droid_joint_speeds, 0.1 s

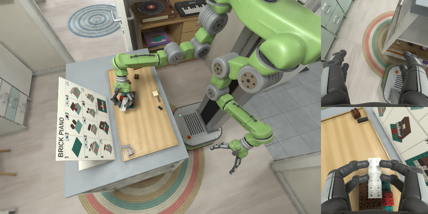R joints -4 11 68 23 65 -104 61, 631 -24 77, 23 55 -80, 93 -38 0, 20, tips 18 -18 130, 18 18 130, -18 21 132, -18 -20 132. L joints 100 -62 60 108 75 -123 56, 168 421 -10, 52 16 -84, 27 -96 -2, 126, tips 18 74 147, 18 -74 147, -18 -74 147, -18 74 147. Torso joints 642. Base. Camera 547 442 835, -15 -46 -88, -96 29 1

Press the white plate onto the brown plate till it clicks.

[0.25, -0.12, 0.17, -0.05, 0.17, -0.37, -0.06, 0.84, 0.000, 0.000, 0.000, 0.000, 0.000, 0.000, 0.000, 0.000, 0.000, 0.000, 0.010, -0.001, -0.01, 0.00, 0.00, 0.00, 0.00, 0.00, 0.00, 0.00, 0.000, 0.000, 0.000, 0.000, 0.000, 0.000, 0.000, 0.000, 0.000, 0.000, 0.000, 0.000, 0.000, 0.000, 0.000, 0.00]
